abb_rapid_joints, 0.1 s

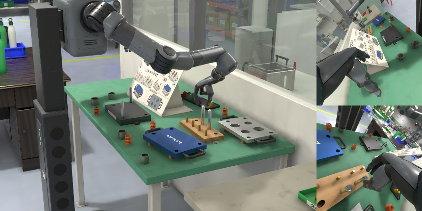R joints 39 43 -37 73 93 -95 -100, 536 -241 133, -1 0 -100, -56 83 1, 28, tips 17 25 123, 26 69 124, 6 69 124, -13 40 66. L joints -4 59 21 93 97 -99 -75, 420 499 253, -1 -1 -100, -26 96 -1, 96, tips 17 13 122, 29 -106 123, 6 -107 125, -18 -107 121. Torso joints 820. Base. Camera -492 -2001 828, 39 86 -33, 91 -42 -1
T_ROB_R: MoveAbsJ [38.8,42.8,-36.7,72.5,92.8,-95.0,-99.8], vmax, fine, tool0;
T_ROB_R: g_MoveTo 27.8;
T_ROB_R: Set_thumb [17.2,24.5,123.0];
T_ROB_R: Set_index [25.5,68.8,124.3];
T_ROB_R: Set_middle [5.6,68.9,124.2];
T_ROB_R: Set_ring [-13.1,40.0,66.4];
T_ROB_L: MoveAbsJ [-3.7,59.5,20.7,92.9,97.0,-99.2,-75.2], vmax, fine, tool0;
T_ROB_L: g_MoveTo 96.0;
T_ROB_L: Set_thumb [16.9,12.7,121.9];
T_ROB_L: Set_index [29.1,-106.0,123.5];
T_ROB_L: Set_middle [5.6,-106.9,124.6];
T_ROB_L: Set_ring [-18.0,-107.0,121.0];
Set_torso [820.1];
Set_base [0.0,0.0,0.0];

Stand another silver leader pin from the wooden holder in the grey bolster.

T_ROB_R: MoveAbsJ [38.7,40.9,-37.7,69.2,91.4,-93.6,-102.2], vmax, fine, tool0;
T_ROB_R: g_MoveTo 22.2;
T_ROB_R: Set_thumb [17.2,27.0,123.0];
T_ROB_R: Set_index [25.5,64.7,124.3];
T_ROB_R: Set_middle [5.6,64.8,124.2];
T_ROB_R: Set_ring [-13.2,40.1,66.1];
